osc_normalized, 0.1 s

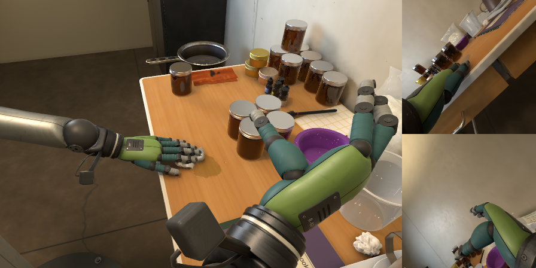R 538 -277 1001, 55 83 9, 75 -54 39, 96, tips 15 -12 123, 21 106 124, 4 106 125, -13 107 122, -28 104 102. L 445 3 632, 36 -8 -93, -84 41 -36, 30, tips 56 -104 74, 21 -144 96, -3 -153 102, -18 -144 97, -40 -120 88. Camera 314 -427 1181, 36 64 -68, 87 -49 1

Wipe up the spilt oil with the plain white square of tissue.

[0.000, -0.001, 0.000, 0.000, 0.000, 0.000, -1.00, 0.000, 0.000, 0.000, 0.000, 0.000, 0.000, 0.000, 0.000, 0.000, 0.000, 0.000, 0.000, 0.000, 0.000, 0.000, 0.010, -0.039, 0.001, 0.000, 0.000, 0.000, 0.69, 0.000, 0.000, 0.000, 0.006, 0.001, 0.000, 0.010, 0.003, 0.000, 0.000, 0.000, 0.000, 0.000, 0.000, 0.000]
